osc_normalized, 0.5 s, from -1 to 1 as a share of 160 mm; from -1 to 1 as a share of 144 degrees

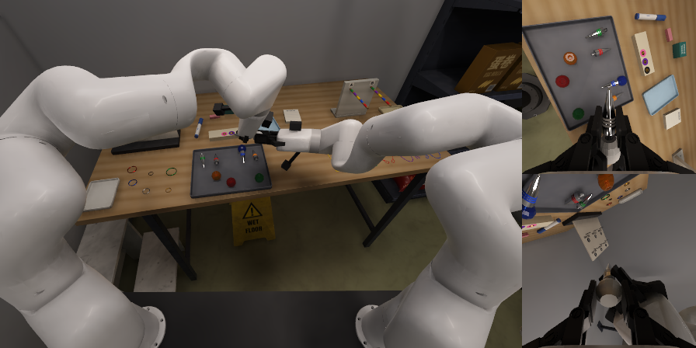R 547 -11 180, 17 98 -3, -91 17 37, 33. L 550 46 196, 37 25 -89, 93 -16 34, 19. Camera -24 0 644, 66 0 -75, -1 -100 0

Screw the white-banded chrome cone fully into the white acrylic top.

[-0.005, -0.017, 0.002, 0.075, 0.435, -0.016, 0.99, 0.000, 0.000, 0.000, 0.000, 0.000, 0.000, 1.00]
